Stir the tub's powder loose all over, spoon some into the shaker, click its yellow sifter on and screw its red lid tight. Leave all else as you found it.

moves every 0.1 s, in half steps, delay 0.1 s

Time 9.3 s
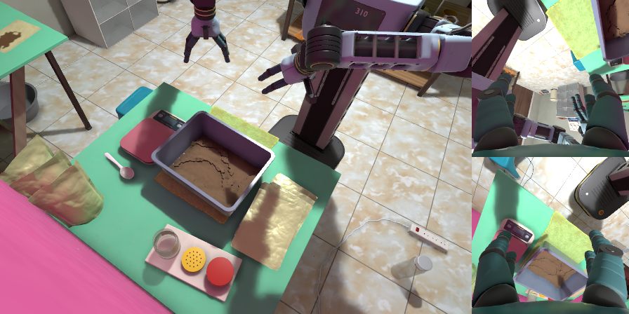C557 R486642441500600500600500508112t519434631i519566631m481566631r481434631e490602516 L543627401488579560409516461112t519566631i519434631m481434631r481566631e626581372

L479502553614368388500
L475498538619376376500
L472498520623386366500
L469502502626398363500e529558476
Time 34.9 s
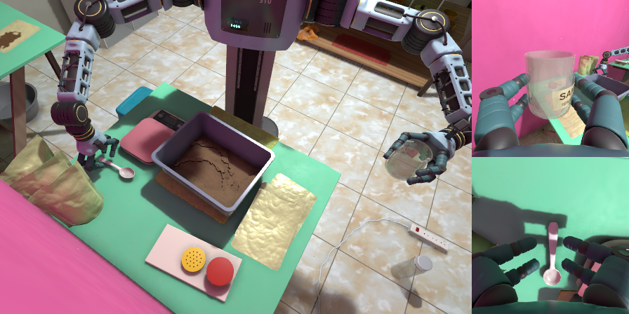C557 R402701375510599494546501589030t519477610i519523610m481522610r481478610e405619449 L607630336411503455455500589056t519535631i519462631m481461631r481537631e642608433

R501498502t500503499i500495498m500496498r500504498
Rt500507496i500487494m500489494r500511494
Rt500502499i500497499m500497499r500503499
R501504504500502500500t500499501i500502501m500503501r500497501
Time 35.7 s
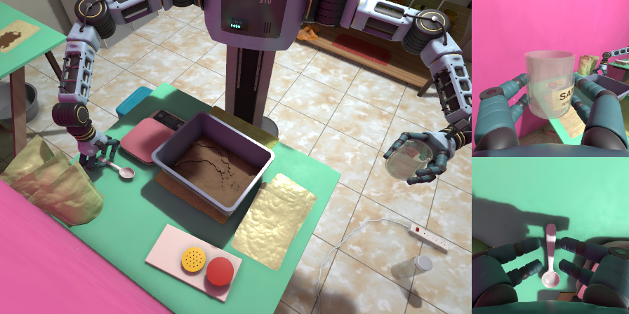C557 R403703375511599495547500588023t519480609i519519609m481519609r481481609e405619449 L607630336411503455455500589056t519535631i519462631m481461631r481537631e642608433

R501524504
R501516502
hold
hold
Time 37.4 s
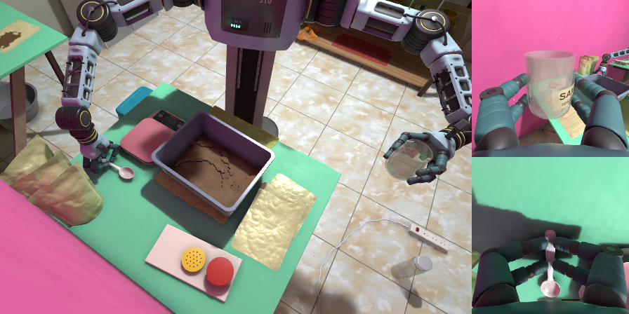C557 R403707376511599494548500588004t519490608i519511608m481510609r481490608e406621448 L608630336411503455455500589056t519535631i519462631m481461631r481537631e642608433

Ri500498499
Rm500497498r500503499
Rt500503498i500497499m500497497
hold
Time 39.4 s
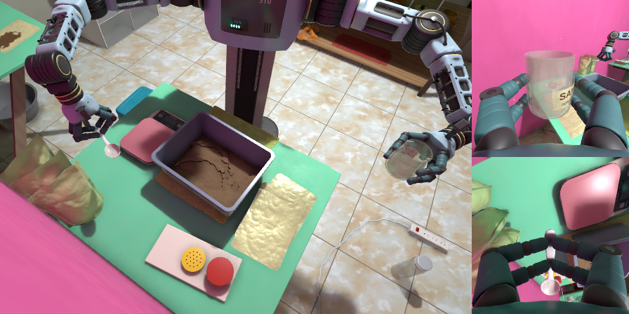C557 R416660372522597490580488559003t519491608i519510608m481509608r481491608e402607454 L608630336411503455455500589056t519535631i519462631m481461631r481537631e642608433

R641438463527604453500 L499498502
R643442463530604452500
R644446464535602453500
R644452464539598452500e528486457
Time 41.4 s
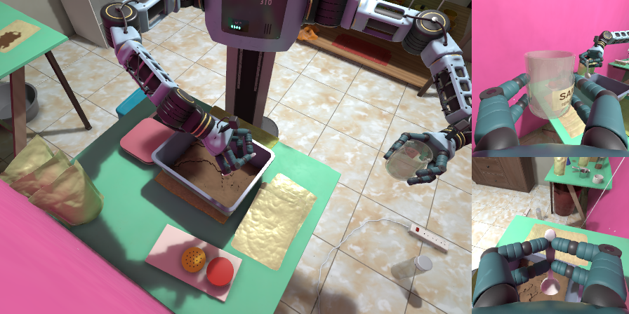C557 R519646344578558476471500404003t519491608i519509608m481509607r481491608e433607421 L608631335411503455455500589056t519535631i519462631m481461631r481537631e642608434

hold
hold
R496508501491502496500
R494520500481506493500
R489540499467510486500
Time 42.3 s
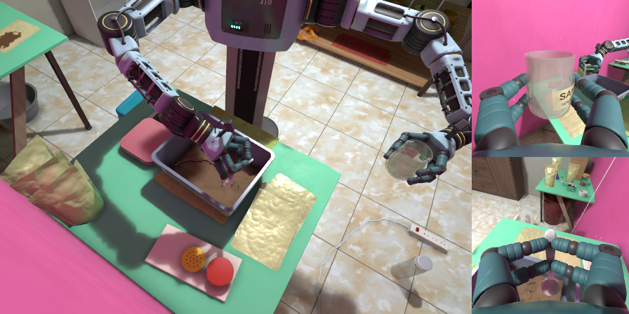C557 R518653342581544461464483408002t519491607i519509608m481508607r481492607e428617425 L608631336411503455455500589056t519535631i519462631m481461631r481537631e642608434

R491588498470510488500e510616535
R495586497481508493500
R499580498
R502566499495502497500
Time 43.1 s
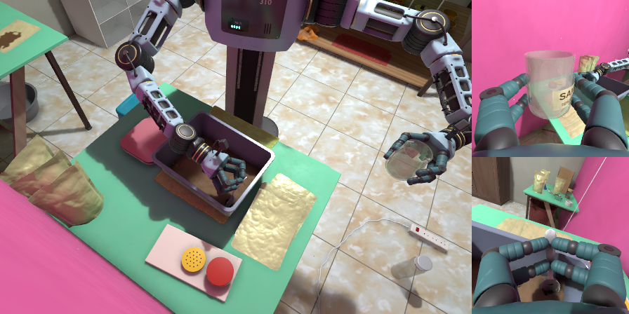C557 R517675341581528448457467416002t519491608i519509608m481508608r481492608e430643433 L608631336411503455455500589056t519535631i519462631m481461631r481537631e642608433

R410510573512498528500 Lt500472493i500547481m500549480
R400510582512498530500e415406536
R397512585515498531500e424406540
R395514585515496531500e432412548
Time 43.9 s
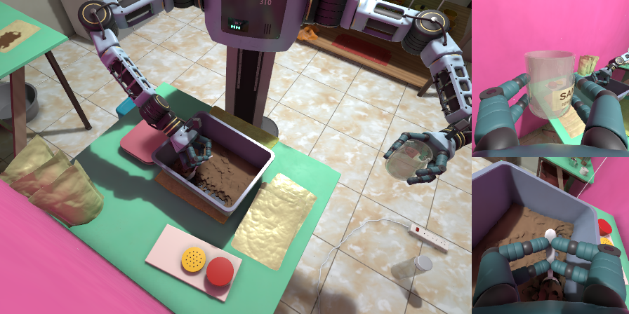C557 R488681364568556454468466412002t519491608i519509608m481508608r481492608e407619445 L608631336411503455455500589056t519535631i519463631m481461631r481537631e642609433

R486498539523508502500
R515494533531512491500
R529492529535518484500
R534492532538520481500
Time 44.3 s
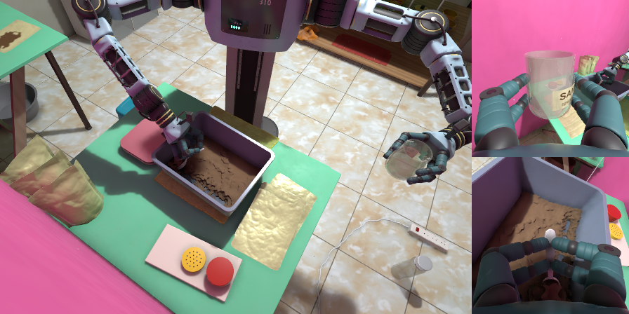C557 R483682371565564458467475409002t519491608i519509608m481508608r481492608e404614449 L608630336411503455455500589056t519535631i519463631m481461631r481537631e642609433

R532494533540520479500
R530498535540520479500
R530500535540520479500
R530504535540522479500e507494488
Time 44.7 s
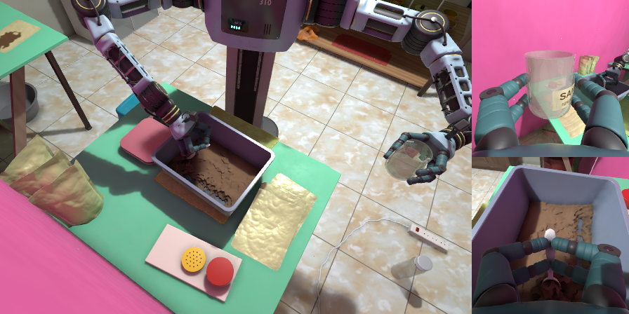C557 R488681376568565465455498411002t519491609i519509608m481508608r481492608e405612448 L608631336411503455455500589056t519535631i519463631m481461631r481537631e642609433

R529506536540522479500
R526510534536520480500
R524510529531516483500
R535504505516510483500
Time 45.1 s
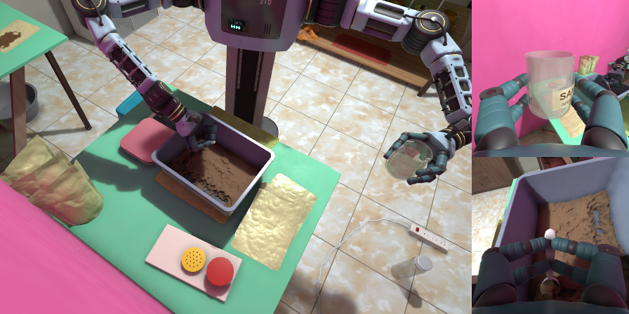C557 R493682382571564471446523419002t519491609i519509608m481508608r481492608e406611446 L608631336411503455455500589056t519535631i519463631m481461631r481537631e642608433

R552494479503506481500
R574488453492504477500
R588484436485502475500
R599484429480502472500
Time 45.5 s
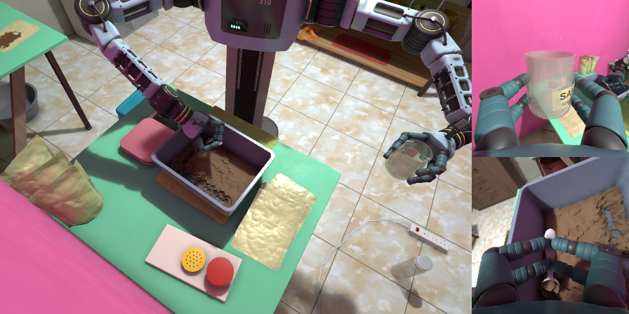C557 R500682380576559471445533423002t519491609i519509609m481508608r481492608e408615443 L608630336411503455455500589056t519535631i519463631m481461631r481537631e642608433

R602482426479502470500
R604484426479504468500
R600484425479504468500
R593486431480504472500e582596475
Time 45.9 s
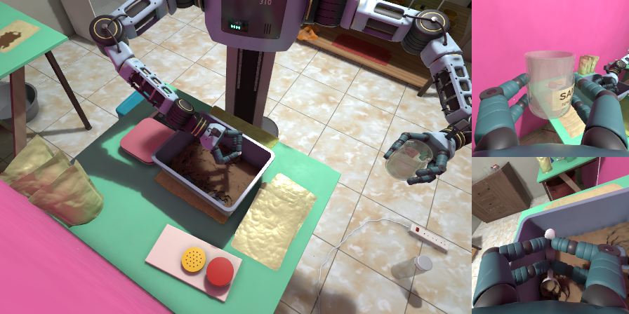C557 R515679370582547467449534421002t519491609i519509609m481508608r481492608e418628435 L608631336411503455455500589056t519535631i519463631m481461631r481537631e642608433

R577488439481504476500e578582483
R545490452478502487500
R513490463475502499500
R485490467468500511500
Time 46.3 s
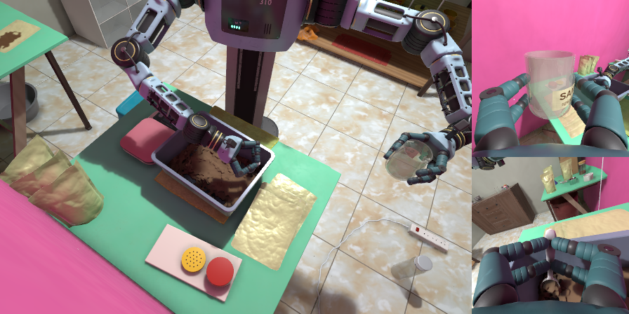C557 R529677359587531463453533418002t519491609i519509609m481508608r481492608e429641431 L608631336411503455455500589056t519535631i519463631m481461631r481537631e642608434

R472490466463500516500
R467490463460500519500
R465492464460498521500
R465496464458498522500
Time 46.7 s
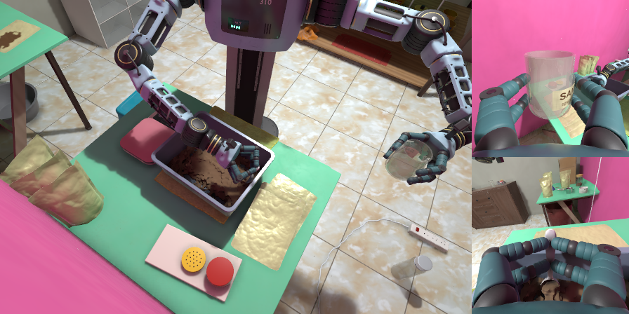C557 R527675352586529457452514413002t519491609i519509609m481508608r481492608e431642432 L608630336411503455455500589056t519535631i519463631m481461631r481537631e642608434

R466498466460498521500
R469502469464500520500
R472504473469500517500
R481502483478500512500
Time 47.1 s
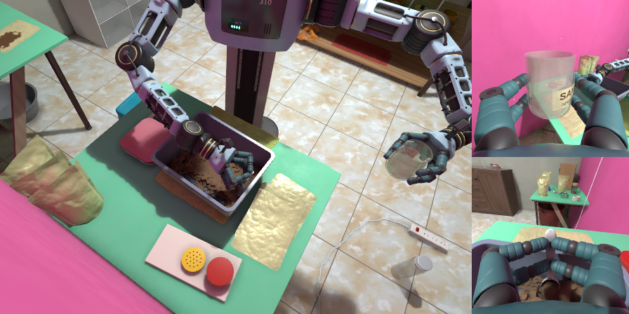C557 R522675346583529452453489412002t519491609i519509609m481508608r481492608e431644432 L608631336411503455455500589056t519535631i519463631m481461631r481537631e642608434

R489500491
hold
hold
hold
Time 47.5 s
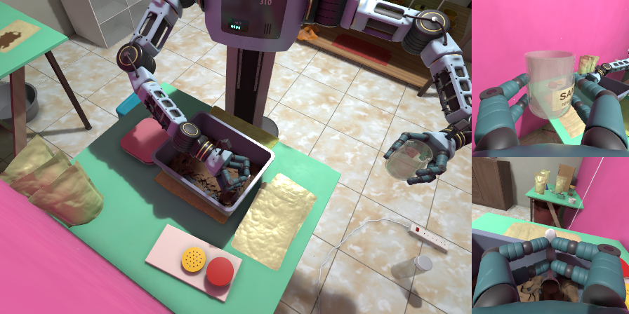C557 R520676343581529450454478414002t519491609i519509609m481508608r481492608e431645433 L608631336411503455455500589056t519535631i519463631m481461631r481537631e642608434

hold
hold
hold
hold
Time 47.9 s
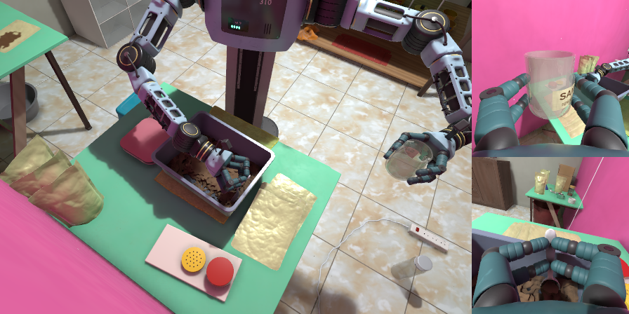C557 R520676343581529450454478414002t519491609i519509609m481508608r481492608e431645433 L608631336411503455455500589056t519535631i519463631m481461631r481537631e642608434

R475500521502498508500
R451504541506498515500
R422506563511498524500e417424521
R405510576514498527500e410408529
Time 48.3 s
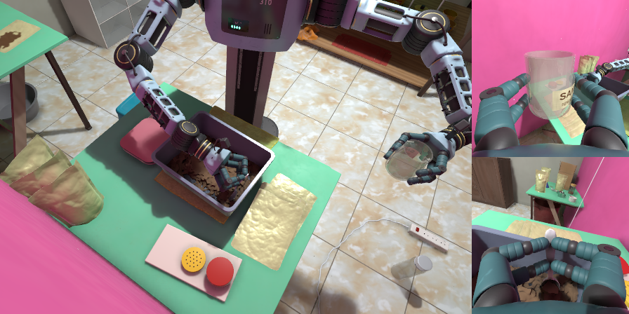C557 R517676346581532450455478413002t519491609i519509609m481508608r481492608e428642434 L608631335411503455455500589056t519535631i519463631m481461631r481537631e642608433

R395512585515498531500e413400537
R392514588515496533500e422406547
R392516588518496534500e432420554
R395516587519498532500e443434557
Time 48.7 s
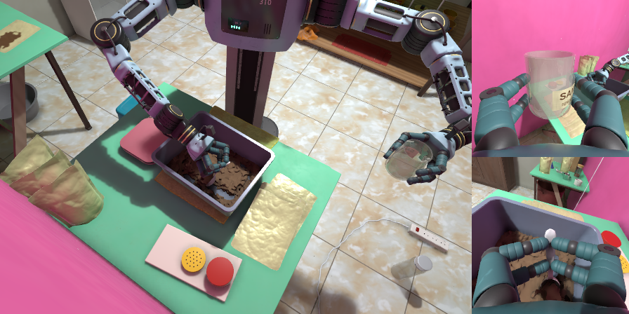C557 R502678358575547453460477412002t519491609i519509609m481508608r481492609e414627439 L608631336411503455455500589056t519535631i519463631m481461631r481537631e642609433

R417514581525502524500e456448552
R446510573530506512500e469460540
R481504559537512500500
R509500547540516489500
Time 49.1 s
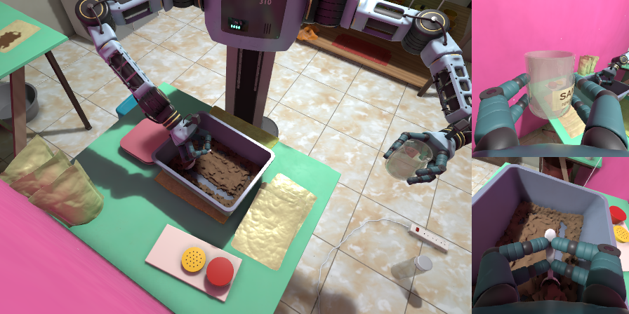C557 R489681369567561459462480410002t519491609i519509609m481508608r481492609e405618448 L608630336411503455455500589056t519535631i519463631m481461631r481537631e642608433

R523500539541520482500
R532500535540520481500
R542500524535520478500
R556498507528518474500
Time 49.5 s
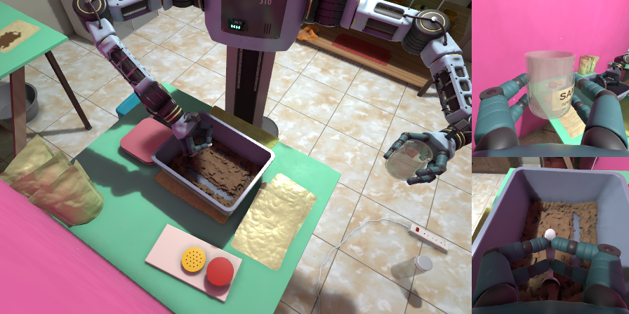C557 R489681377567566466454501411002t519491609i519509609m481508608r481492608e405616448 L608631336411503455455500589056t519535631i519463631m481461631r481537631e642608433

R575492477514512469500
R590488450499508467500
R601482431487504468500
R605482423481504468500
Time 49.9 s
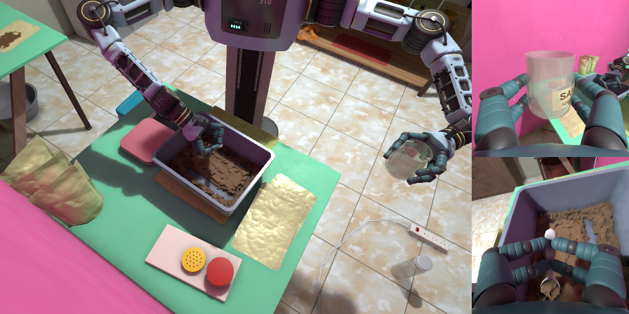C557 R499681377573561469448521417002t519491609i519509609m481508608r481492608e409620443 L608630336411503455455500589056t519535631i519463631m481461631r481537631e642608433

R607482421478504467500
R607484421478504467500
R598486427479504468500
R582488436480504474500e585586478
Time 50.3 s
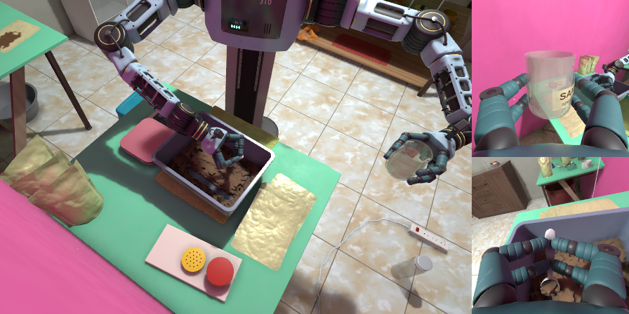C557 R516678365582545464451523416002t519491609i519509609m481508608r481492608e420633435 L608631336411503455455500589056t519535631i519463631m481461631r481537631e642608433

R546490450477502486500e561558487
R512492459471502500500
R482492464464500512500
R466494466460500519500
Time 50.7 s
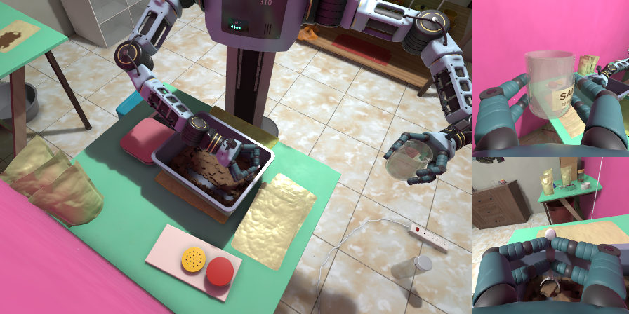C557 R528676354586530460453520414002t519491609i519509609m481508608r481492608e431643432 L608631335411503455455500589056t519535631i519463631m481461631r481537631e642609434

R449498479463498525500
R432502500471498531500
R413506532486496533500
R401508561501496535500
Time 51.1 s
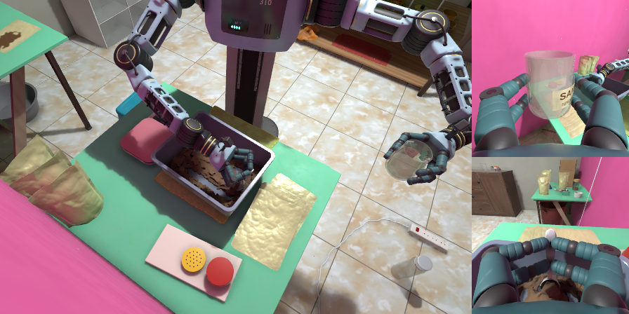C557 R522675349583532454453495412002t519491609i519509609m481508608r481492608e428643433 L608631336411503455455500589056t519535631i519463631m481461631r481537631e642609434

R393512579512496534500e413406537
R391514586518498534500e421408543
R390518589518498534500e428416553
R393518588520498534500
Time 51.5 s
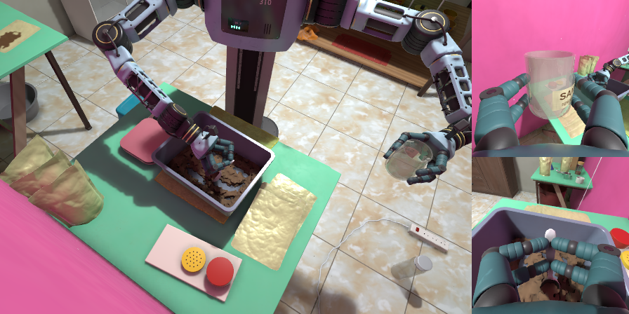C557 R505678359576547456456488411002t519491609i519509609m481508608r481492608e415629439 L608630336411503455455500589056t519535631i519463631m481461631r481537631e642608433

R413516584526502526500
R442514576533506514500
R481508559537512498500
R518504536537514485500
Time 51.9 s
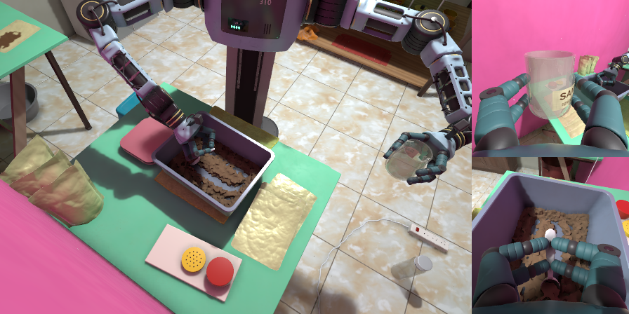C557 R491681372567563462457492410002t519491609i519509609m481508608r481492608e406620448 L608630336411503455455500589056t519535631i519463631m481461631r481537631e642609433

R555494497525512477500
R584488460507508471500
R600482435491504467500
R607480423484504465500
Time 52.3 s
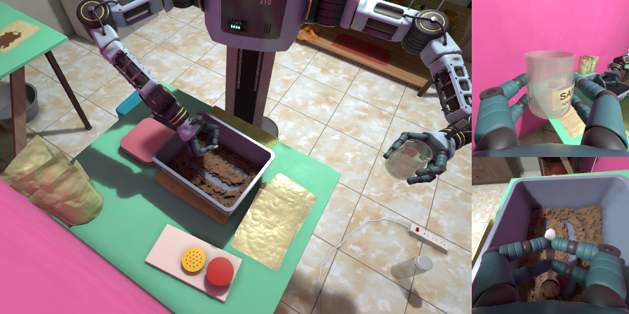C557 R496680374571562467451510413002t519491609i519509609m481508608r481492608e407621445 L608630336411503455455500589056t519535631i519463631m481461631r481537631e642609433

R609480420480504464500
R608482418478504465500
R602484418476504467500
R584488423474502474500
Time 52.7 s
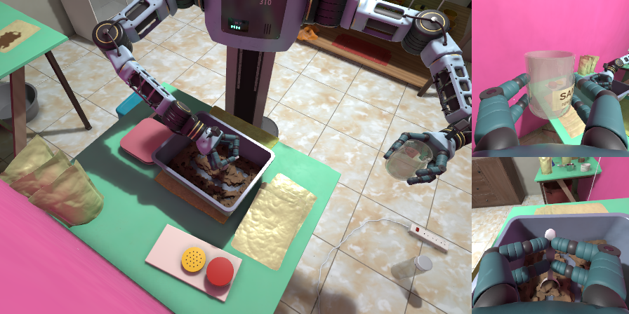C557 R512678363580547462452511413002t519491609i519509609m481508608r481492608e418632436 L608631336411503455455500589056t519535631i519463631m481461631r481537631e642609433

R540492450477498492500e557546482
R494498485482494511500
R453504523493488527500
R433510550504484536500
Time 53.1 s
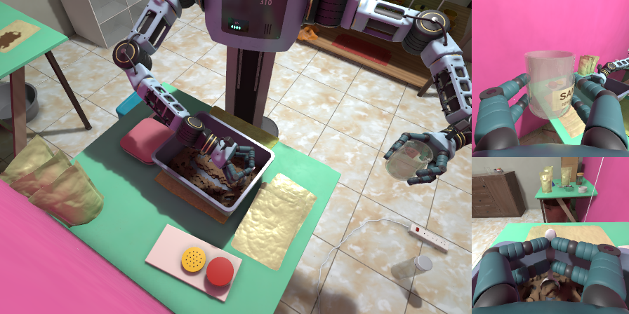C557 R524676352584534458454505411002t519491609i519509609m481508608r481492608e429642433 L608631335411503455455500589056t519535631i519463631m481461631r481537631e642608434

R432514560512482536500
R439514558513484534500
R458512543511488524500
hold
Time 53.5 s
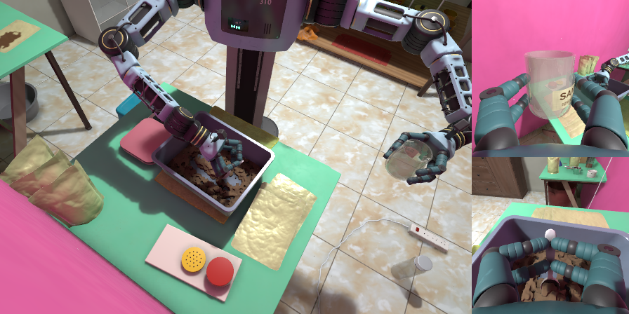C557 R514678360580550466461499408001t519491608i519509608m481508608r481492608e420632434 L608630336411503455455500589056t519535631i519463631m481461631r481537631e642608433

hold
hold
hold
hold
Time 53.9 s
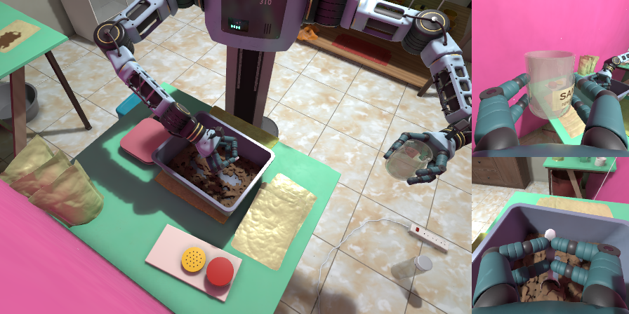C557 R511679363577556470464500407001t519491608i519509608m481508608r481492608e418630435 L608631336411503455455500589056t519535631i519463631m481461631r481537631e642608433

hold
hold
hold
hold
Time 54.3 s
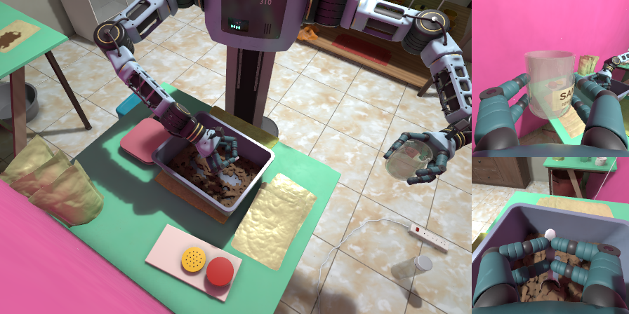C557 R511679363577556470464500407001t519491608i519509608m481508608r481492608e418630435 L608631336411503455455500589056t519535631i519463631m481461631r481537631e642608433

hold
hold
hold
hold
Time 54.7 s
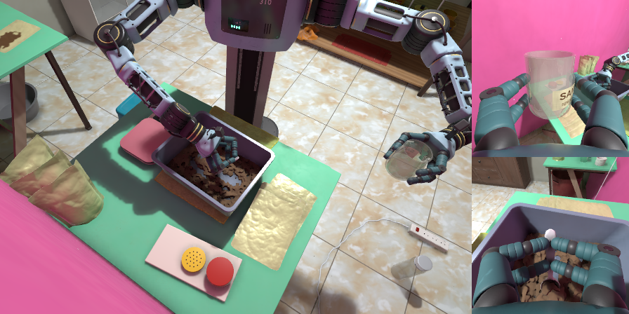C557 R511679363577556470464500407001t519491608i519509608m481508608r481492608e418630435 L608631336411503455455500589056t519535631i519463631m481461631r481537631e642608433

hold
hold
hold
hold
